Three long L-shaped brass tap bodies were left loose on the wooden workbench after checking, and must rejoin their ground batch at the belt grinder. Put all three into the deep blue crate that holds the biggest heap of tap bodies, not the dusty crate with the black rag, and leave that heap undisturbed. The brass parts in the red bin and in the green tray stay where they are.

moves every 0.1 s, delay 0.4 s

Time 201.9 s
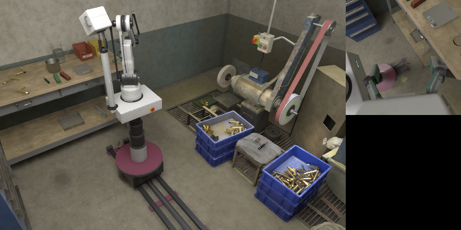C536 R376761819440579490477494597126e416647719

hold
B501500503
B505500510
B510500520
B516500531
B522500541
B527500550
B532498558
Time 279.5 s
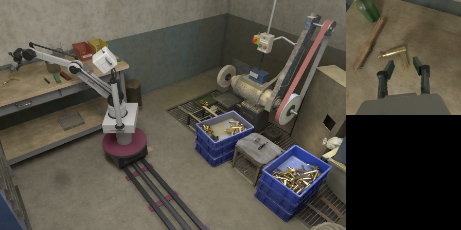C536 R128793822445581521535500594054e286769793

R492527503499500496500
R492528503499500497500
R492528503
R493528503499500498500
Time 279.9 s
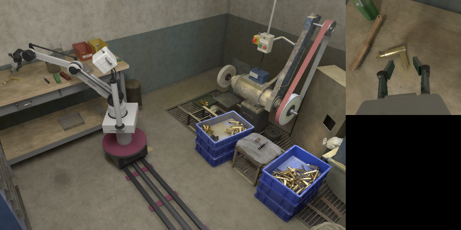C536 R126798823447582520535500594054e283773794

R494525502
R494522502
R496514501
hold
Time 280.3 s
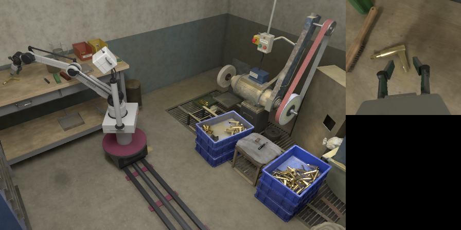C536 R124806824450584519535500594054e280777795

hold
R500501500500500500460
R500500500500500500460
R500500500500500500460
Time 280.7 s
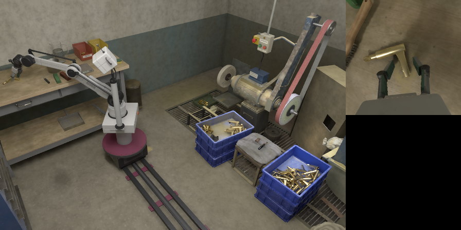C536 R122813824451585519535500594054e278779795

R500500500500500500460
R500500500500500500467
hold
hold
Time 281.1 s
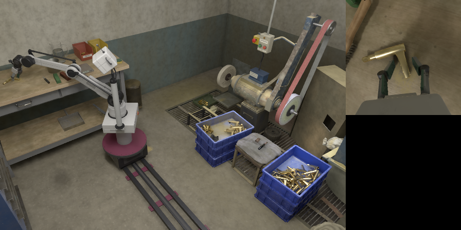C536 R122813824451585519535500594040e278779795

hold
R504489499
R508478498
R516466496
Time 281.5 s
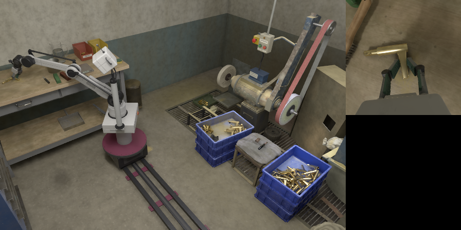C536 R122813824451585519535500594021e278779795

R523459495
R534455493
R545455491500500500500
R556462489499500498500
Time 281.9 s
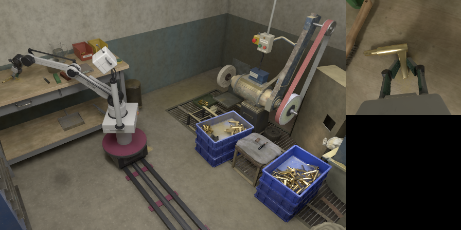C536 R124808824451585519535499594021e279777795

R564471487498500497500
R569480487498500495500
R572484486498500495500
R573487485498500494500
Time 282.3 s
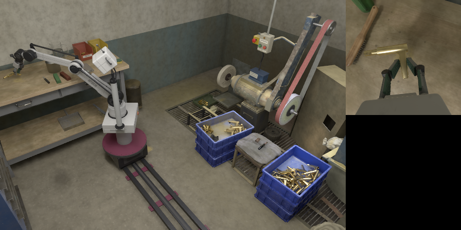C536 R136795821451585519535499594021e292763793

R573487485497500494500
R573487485497500494500
R572487486497500494500
R572487486498500494500
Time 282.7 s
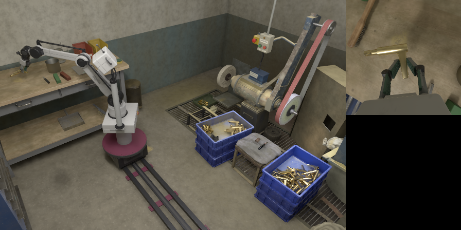C536 R158789817455588517535499594021e313747790

R571488486498500494500
R566489487498501494500
R559490488498501495500
R547491490498500496500
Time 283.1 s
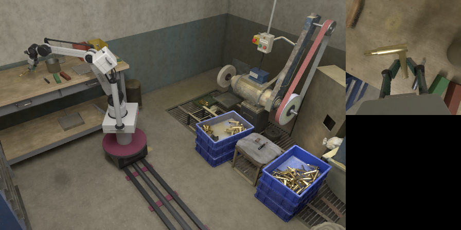C536 R181785812461591515535500594021e333738787

R536493492498500497500
R522495495
hold
R504499499500500499500
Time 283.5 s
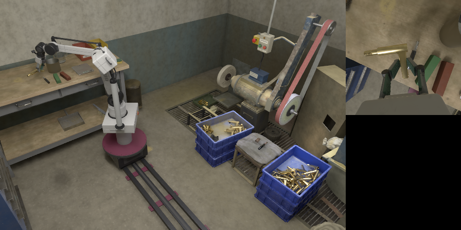C536 R201782807466593513536500593021e349734785

hold
hold
R500499500
B499501498
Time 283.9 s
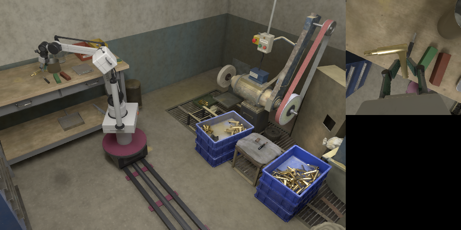C536 R206781806467594512535500593021e353733784

B497504493
B494508485
B491513476
B487517468
B483521460
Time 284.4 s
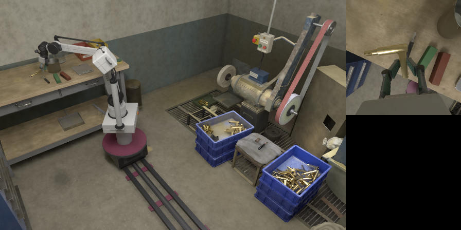C536 R207781806468594513536500593021e354733784

B479525453
B475529446
B470531439
B464534433
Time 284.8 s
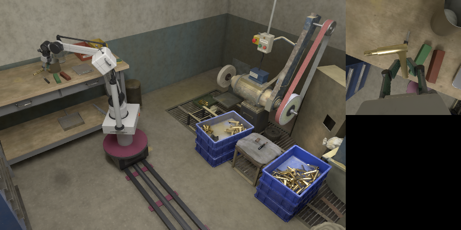C536 R211781812469594514541500591021e357733781

B459536428
B454537423
B450536419
B445535416
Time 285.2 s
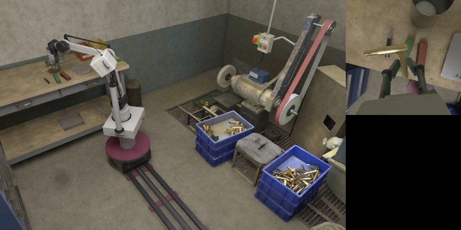C536 R230781826472594519556500583021e370733769

B440533414
B436531412
B434527411
B433522412
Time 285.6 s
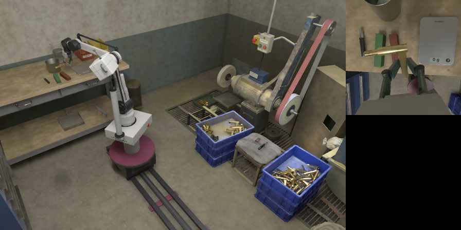C536 R262781840477594525573500568021e387733753

B433518413
B433513414
B435508416
B438505420
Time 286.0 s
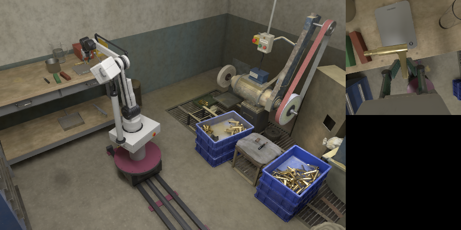C536 R307781849484594530588500548021e407733734

B443501424
B447497429
B453495434
B458494440
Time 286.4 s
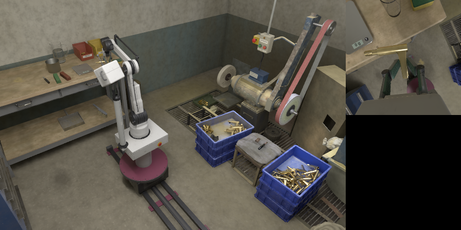C536 R358781850491594533597500525021e427733715

B464493447
B469493454
B475493461
B481494469
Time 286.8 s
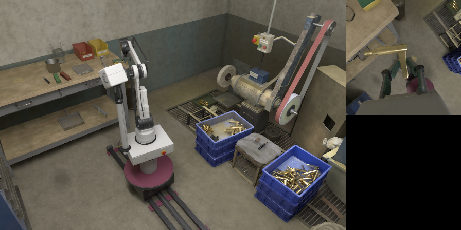C536 R402781845498594534600500506021e443733700

B486495477
B492497486
B496498493
B497499495
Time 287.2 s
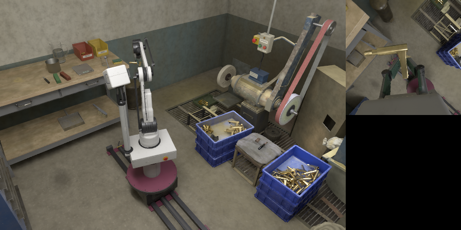C536 R430781840502594534600500493021e452733692

B493498490
B488495481
B482492471
B477490463
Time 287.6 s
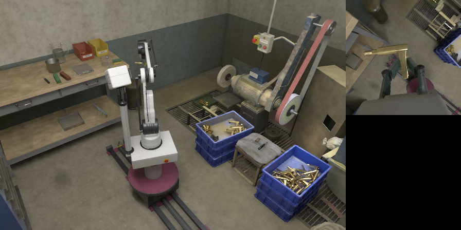C536 R438781838504594534599500489021e454733690

B472487455
B467484448
B462480441
B459476436
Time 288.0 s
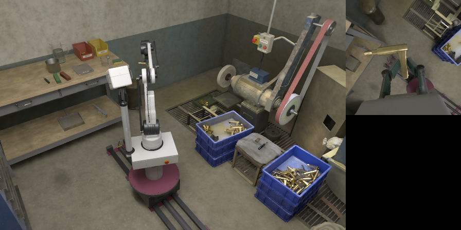C536 R452781834506594534599500483021e460733685

B456472430
B453467425
B452461420
B451456417
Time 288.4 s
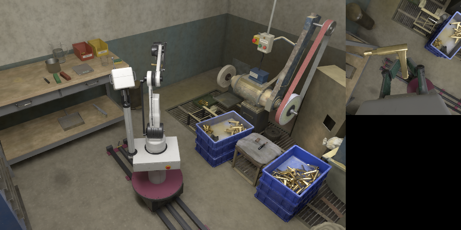C536 R487781821511594533595500468021e474733671

B451453414
B453448413
B457444412
B460441412
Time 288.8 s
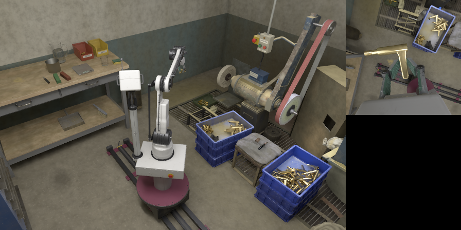C536 R538781794518594529586500449021e493733650

B463440412
B468439413
B474440416
B479442419
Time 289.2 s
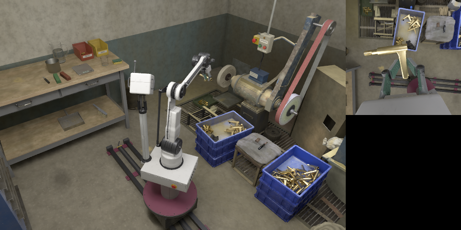C536 R593781753524594524571500429021e515733625

B483445423
B487448428
B491452434
B495457440
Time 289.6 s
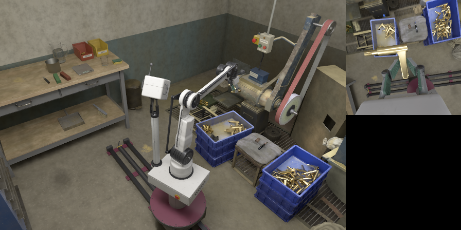C536 R642781704529594518551500414021e535733599

B497463446
B499468453
B500474460
B500479468
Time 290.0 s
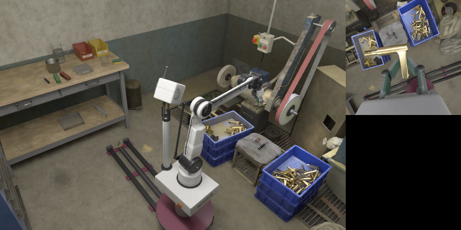C536 R675781659532594511533500406021e550733579

B500485477
B501491486
hold
hold
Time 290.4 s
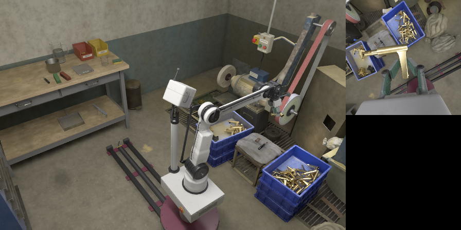C536 R693781629534594507521500402021e558733568

hold
R505510501501501500500 B500500499
R510523503502502500500
R517539506503504500500
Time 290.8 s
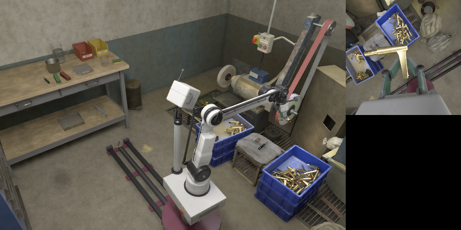C536 R697781621534594506517500401021e560733565

R522550508503505500500
R526559509504506500500
R528565510504507500500
R530568510505507499500
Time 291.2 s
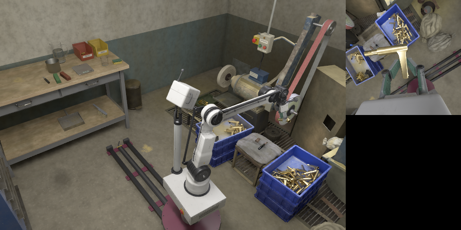C536 R699785622534594506516501401021e561734566

R530569510505507499500
R530569510505507499500
R530569510505507500500
R530568511504507500500
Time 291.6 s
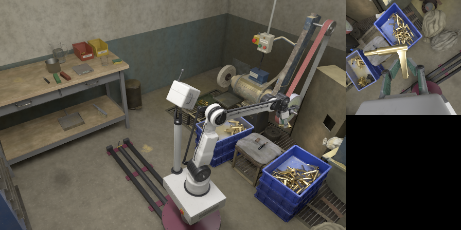C536 R707804624534594507509505401021e570736570

R530568511504507500500
R530569511504507500500
R530569511505507499500
R530569510505507499500
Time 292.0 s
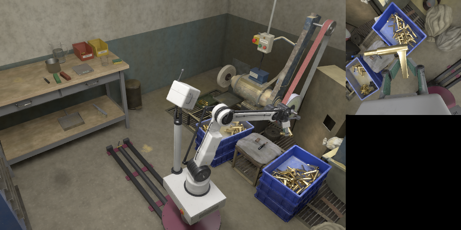C536 R717826627536593509501510400021e582740574

R530569510505507499500
R530569510505507500500
R530569511504507500500
R530569511504507500500
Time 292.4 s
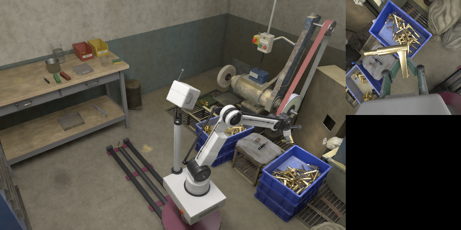C536 R727848631537592511494514401021e597747580

R530569511504507500500
R530569510505507499500
R530569510505507499500
R530569510505507499500
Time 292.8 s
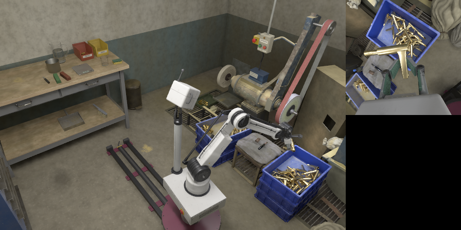C536 R736871634538592512486519403021e612758586

R530569510504507500500
R529569510504507500500
R528569510504507500500
R524568508504505499500
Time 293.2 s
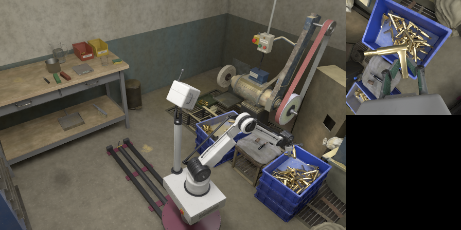C536 R746893637539591514479524405021e626773591

R519566506503504499500
R512564504502503499500
R506562503
R503559502
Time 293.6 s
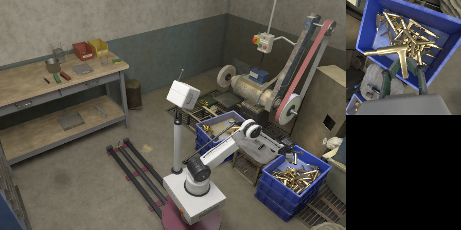C536 R756915641540590515471528408021e638791595

R501554501
R500544500
R500535499
R500527499
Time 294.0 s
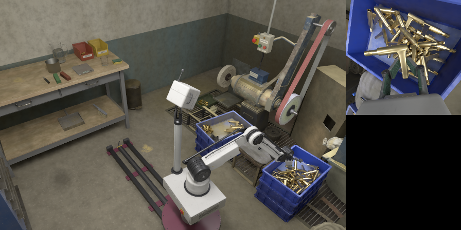C536 R760936642541590515469530410021e644808598

R500522500500500500517
R500515500
hold
hold
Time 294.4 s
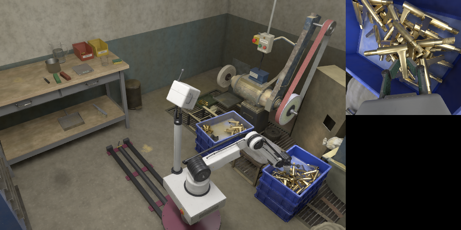C536 R760950642541590515469530410021e647818599

hold
hold
R500490500
R499478501
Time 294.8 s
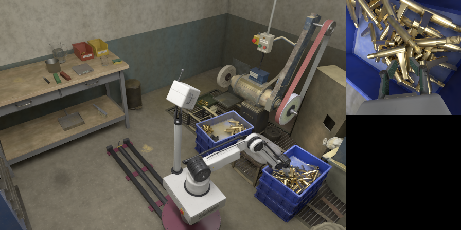C536 R760955642541590515469530410038e648821599

R499464501
R499455501
R500446500
R499437499500500500513
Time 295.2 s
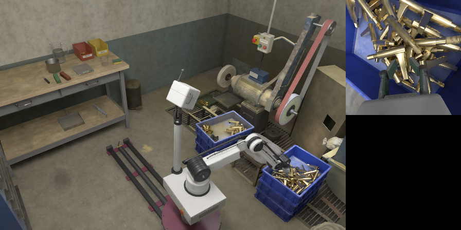C536 R760954642541590515469530410039e648819599

R494432496
R489430493500500500535
R482431489
R477433486500500500538
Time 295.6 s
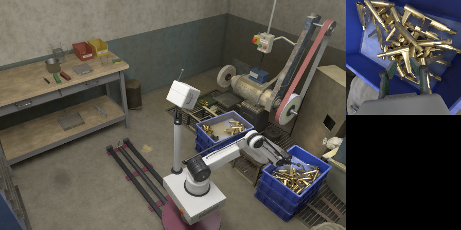C536 R760939642541590515469530410039e644807597

R473434484
R472436484500500500532
R473441485
R476448486500500500515
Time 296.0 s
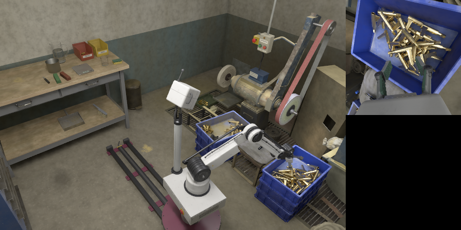C536 R756917640541590515468530410079e636788594

R481458488
R485468491
R491480494
hold
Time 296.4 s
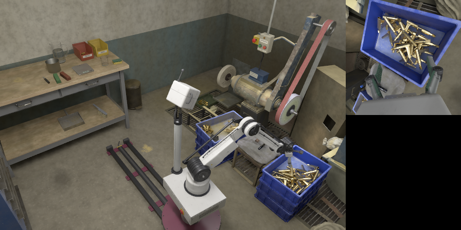C536 R747897635541590515468530410118e625771589

hold
hold
hold
hold
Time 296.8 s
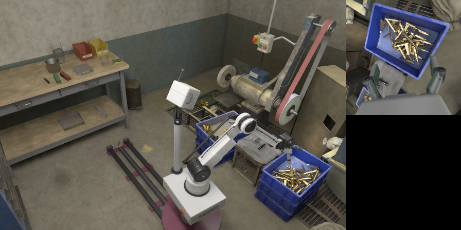C536 R743887632541590515469530410126e620765587

hold
hold
hold
hold
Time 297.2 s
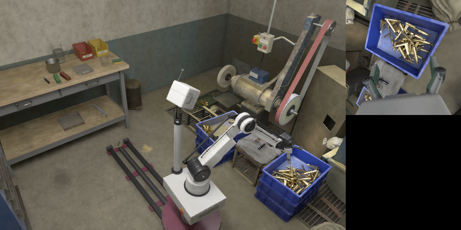C536 R743887632541590515468530410126e620765586

hold
hold
hold
hold
